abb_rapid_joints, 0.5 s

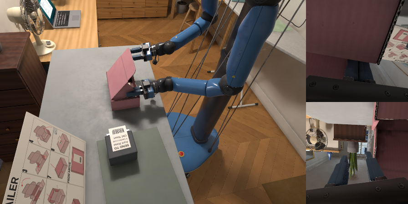R joints -26 -30 108 -85 -33 78, 430 -176 158, 97 -12 -23, 6 97 -24, 39. L joints -44 -12 79 -104 -52 119, 472 71 107, 99 10 -7, -10 99 -4, 6. Torso joints 831. Base. Camera 533 745 833, -18 -62 -76, -98 20 7
T_ROB_R: MoveAbsJ [-26.3,-30.5,108.1,-84.6,-32.7,77.9], vmax, fine, tool0;
T_ROB_R: g_MoveTo 39.0;
T_ROB_L: MoveAbsJ [-44.3,-12.0,78.8,-103.9,-51.7,119.0], vmax, fine, tool0;
T_ROB_L: g_MoveTo 6.0;
Set_torso [830.7];
Set_base [0.0,0.0,0.0];

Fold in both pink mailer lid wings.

T_ROB_R: MoveAbsJ [-18.3,-29.3,122.8,-47.2,-37.0,17.6], vmax, fine, tool0;
T_ROB_R: g_MoveTo 48.0;
T_ROB_L: MoveAbsJ [-44.2,-11.9,78.5,-104.1,-51.9,119.3], vmax, fine, tool0;
T_ROB_L: g_MoveTo 0.0;
Set_base [0.0,-0.2,0.0];
